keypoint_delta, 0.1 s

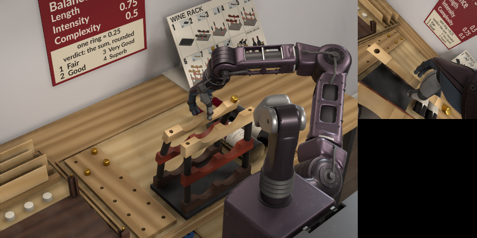R 60 935 1249, 12 98 -15, -63 19 75, 42, tips 12 12 104, 20 66 105, 5 67 105, -8 34 55, -18 33 50. Base. Camera 1209, 0 61 79, 100 1 0

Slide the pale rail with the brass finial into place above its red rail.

R501505499503499497497501504t500499499i500500500m499500500r500500500l500500500 B500500500
